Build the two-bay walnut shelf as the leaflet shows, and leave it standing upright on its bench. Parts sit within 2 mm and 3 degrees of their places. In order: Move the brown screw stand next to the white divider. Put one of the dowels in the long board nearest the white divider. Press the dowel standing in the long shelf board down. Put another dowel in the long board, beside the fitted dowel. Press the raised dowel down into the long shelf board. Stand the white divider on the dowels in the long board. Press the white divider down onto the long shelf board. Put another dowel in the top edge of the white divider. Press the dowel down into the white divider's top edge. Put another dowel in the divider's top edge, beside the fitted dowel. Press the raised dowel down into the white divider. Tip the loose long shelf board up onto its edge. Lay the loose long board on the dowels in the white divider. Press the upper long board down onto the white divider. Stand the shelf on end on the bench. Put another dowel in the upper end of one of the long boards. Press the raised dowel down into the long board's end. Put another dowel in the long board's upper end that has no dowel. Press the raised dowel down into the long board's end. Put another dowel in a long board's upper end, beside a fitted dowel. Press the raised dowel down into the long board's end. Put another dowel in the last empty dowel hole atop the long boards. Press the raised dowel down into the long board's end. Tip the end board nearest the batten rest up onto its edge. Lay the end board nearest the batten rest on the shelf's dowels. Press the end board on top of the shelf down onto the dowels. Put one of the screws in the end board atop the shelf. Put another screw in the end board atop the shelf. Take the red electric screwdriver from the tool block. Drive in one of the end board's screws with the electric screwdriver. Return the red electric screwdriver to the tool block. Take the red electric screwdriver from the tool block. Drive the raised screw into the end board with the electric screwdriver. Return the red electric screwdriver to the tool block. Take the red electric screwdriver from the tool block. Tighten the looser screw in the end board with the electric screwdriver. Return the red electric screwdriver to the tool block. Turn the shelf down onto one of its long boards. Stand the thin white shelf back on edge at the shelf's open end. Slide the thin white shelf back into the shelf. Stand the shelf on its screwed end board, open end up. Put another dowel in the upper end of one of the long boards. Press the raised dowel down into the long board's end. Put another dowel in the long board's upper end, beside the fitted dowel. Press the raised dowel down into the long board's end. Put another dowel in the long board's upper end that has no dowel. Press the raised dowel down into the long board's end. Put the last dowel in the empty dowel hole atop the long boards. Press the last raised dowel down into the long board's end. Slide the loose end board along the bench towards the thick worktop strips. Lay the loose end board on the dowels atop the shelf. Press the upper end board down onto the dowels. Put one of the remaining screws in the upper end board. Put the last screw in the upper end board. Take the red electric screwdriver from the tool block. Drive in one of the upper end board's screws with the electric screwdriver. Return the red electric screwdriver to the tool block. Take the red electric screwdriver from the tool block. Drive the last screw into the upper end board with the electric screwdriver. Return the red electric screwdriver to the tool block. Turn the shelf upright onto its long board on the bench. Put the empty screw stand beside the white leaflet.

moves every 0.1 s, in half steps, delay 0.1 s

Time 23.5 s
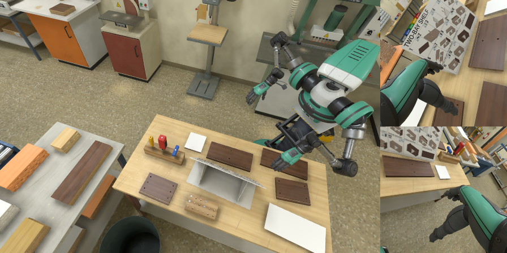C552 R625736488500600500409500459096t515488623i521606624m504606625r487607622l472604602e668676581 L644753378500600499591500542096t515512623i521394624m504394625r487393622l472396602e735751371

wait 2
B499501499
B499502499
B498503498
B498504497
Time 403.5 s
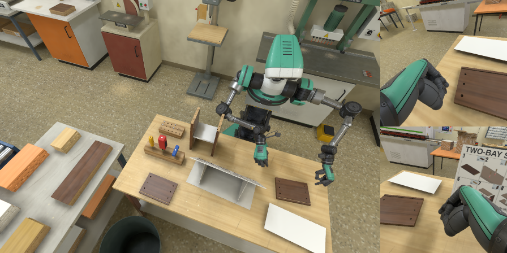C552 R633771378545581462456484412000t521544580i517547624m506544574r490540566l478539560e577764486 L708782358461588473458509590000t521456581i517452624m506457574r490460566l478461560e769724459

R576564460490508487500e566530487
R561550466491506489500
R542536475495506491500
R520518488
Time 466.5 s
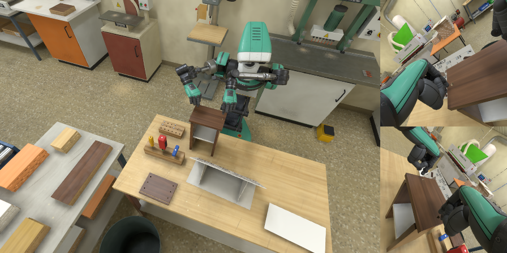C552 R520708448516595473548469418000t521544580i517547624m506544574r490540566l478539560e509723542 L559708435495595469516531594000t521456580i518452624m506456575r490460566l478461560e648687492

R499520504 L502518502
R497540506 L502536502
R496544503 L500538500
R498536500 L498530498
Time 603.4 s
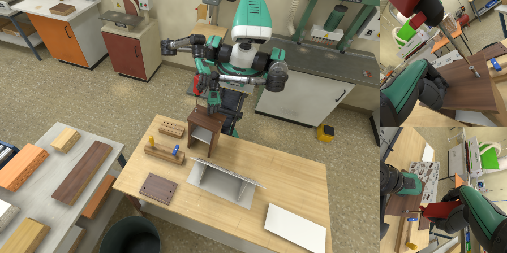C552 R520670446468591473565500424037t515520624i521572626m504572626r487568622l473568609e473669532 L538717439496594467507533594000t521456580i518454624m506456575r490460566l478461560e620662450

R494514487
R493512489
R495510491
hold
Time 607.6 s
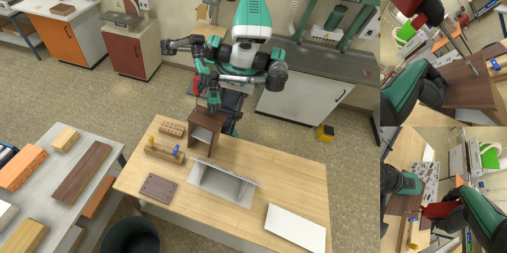C552 R519670447469591474565500424037t516520624i521572626m505572625r487568622l473568609e473669532 L538717439496594467507533594000t521456580i517451625m506456575r490460566l478461560e620662450

R493518489
R493518489
R495512489
hold
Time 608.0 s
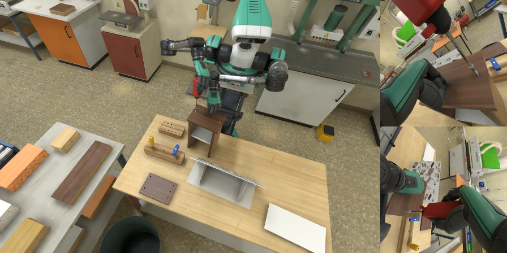C552 R519673447469591473565500424037t515520624i521572626m505572625r487568622l473568609e473670533 L538717439496594467507533594000t521456580i517451625m506456575r490460566l478461560e620662450

hold
hold
L500538488
L500542486
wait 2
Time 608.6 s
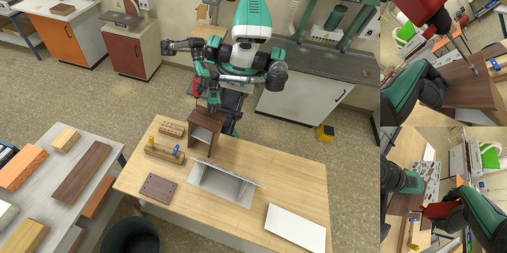C552 R519673447469591473565500424037t515519624i521572626m505572625r487568622l473568609e473670533 L538717439495594467507533594000t521456580i517451625m506456575r490460566l478461560e620662450

hold
R494508487t499521495i500489497m500494499
R494512487t502537487i499480494m500490497r501496499 L500542486
Rt506553474i499471489m500484495r501493498
R495514489t507553473i499471489
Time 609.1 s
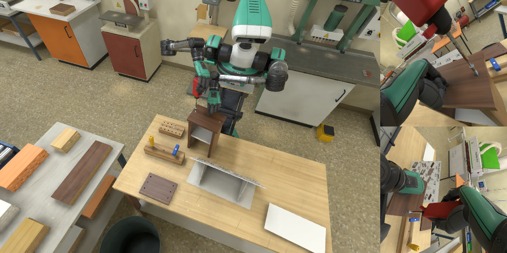C552 R519673447469591473565499424036t514521624i520571625m504572625r487568622l473568609e472670533 L538717439495594467507533594000t521456580i517451625m506456575r490460566l478461560e620662450

Rt507553472i500469488m501482494l500498500
Rr501492498
R492514487
hold
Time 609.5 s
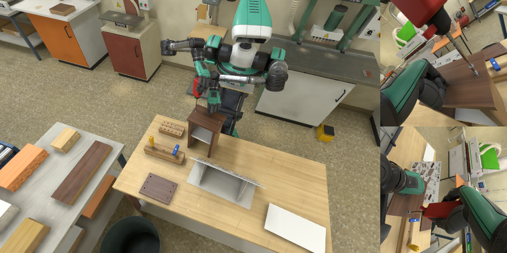C552 R520673447469591473565499424035t513521624i520571625m505572625r487568622l473567609e472670533 L538717440495594467507533594000t521456580i517451625m506456575r490460566l478461560e620662450

hold
R492514487
hold
Rt511553472i500470489
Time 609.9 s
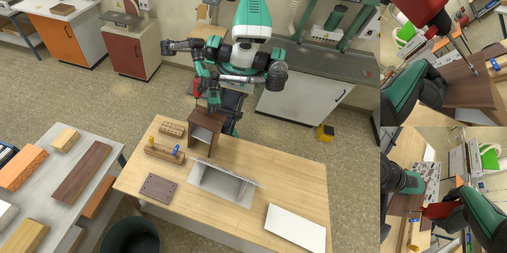C552 R520673447469591472565499424035t512521624i520571625m505572625r487569622l473566609e472670534 L538717440495594467507533594000t521456580i517451625m506456575r490460566l478461560e620662450

hold
hold
hold
hold
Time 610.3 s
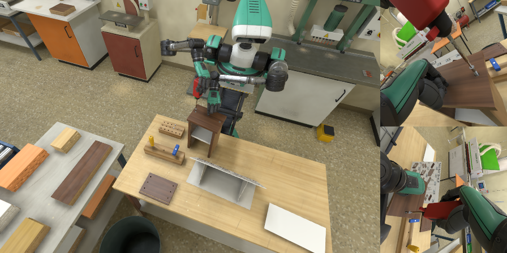C552 R520674447470591472566499424035t512521624i524570625m506573625r487565621l473566609e472671534 L538717440495594467507533594000t521456580i517451625m506456575r490460566l478461560e620662450

Rt512553471m498480494r500495499
hold
hold
Rt513553471i495470488r501498500
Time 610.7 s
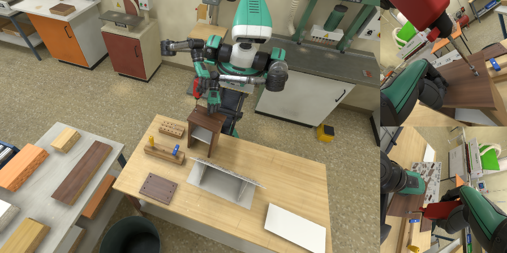C552 R520674447470591472566499425035t512521624i525570625m506573625r487564621l473566609e472671534 L538717440495594467507533594000t521456580i517451625m506456575r490460566l478461560e620662450

Rr501500500
R493506489
Rt513553471r501503500
hold
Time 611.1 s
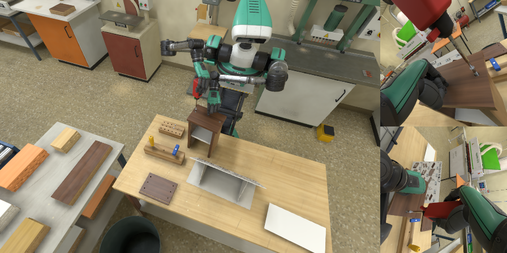C552 R519674447470591473565500424035t514522624i516572625m504573625r486564622l473566609e472671534 L538717440495594467507533594000t521456580i517451625m506456575r490460566l478461560e620662450

Rr501502500
Rr502500500
hold
hold
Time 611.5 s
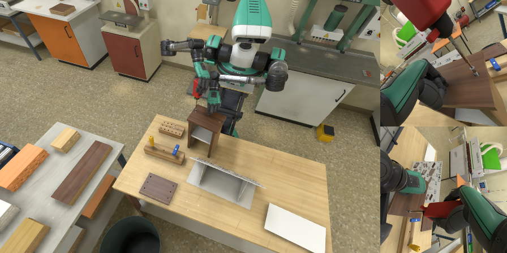C552 R519674447469591474565500424035t514522624i516572625m504573625r486564622l473566609e472670533 L538717440495594467507533594000t521456580i517451625m506456575r490460566l478461560e620662450

Rt511552471r501503501
hold
R494506485
R492508483
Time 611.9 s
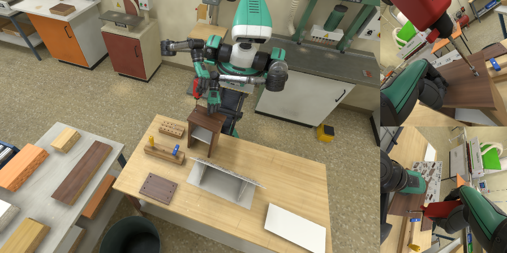C552 R519674447469591473565500424035t515523624i516572625m504573626r486565622l473566609e472670533 L538717440495594467507533594000t521456580i517451625m506456575r490460566l478461560e620662450

R492508481
R492510481
R492510481
R492510481
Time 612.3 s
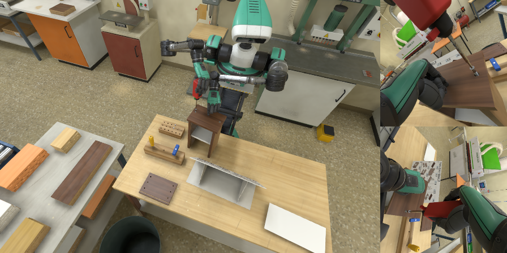C552 R519674446469591473565500424035t514523624i517572625m504573626r486565623l473566609e473671533 L538717440495594467507534594000t521456580i517450625m506456575r490460566l478461560e620662450

hold
R494512485 Li498487502
Rt511551472i503467488r501500499
hold
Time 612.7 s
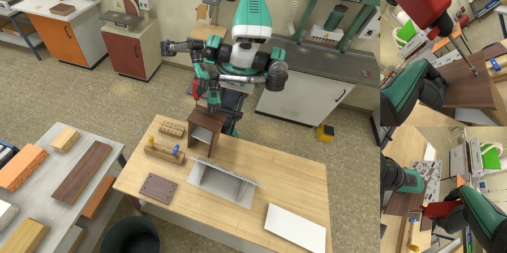C552 R519674445469591473565500424035t513523624i517572625m504573626r486566623l473566609e473671532 L538717440495594467507534594000t521456580i517450625m506456575r490460566l478461560e620662450

hold
R494512487
Rr502498499
hold
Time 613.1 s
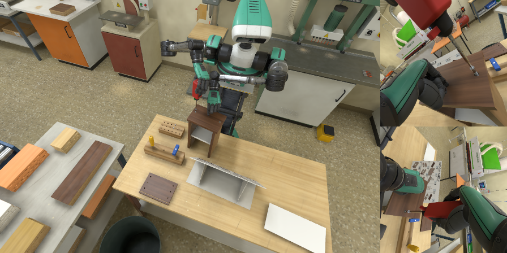C552 R519675445469591473565500424035t512523624i517572625m504573626r485566623l473566609e473671532 L538717440495594467507534594000t521456580i517450625m506456575r490460566l478461560e620662450

R494514487
hold
hold
R494514485
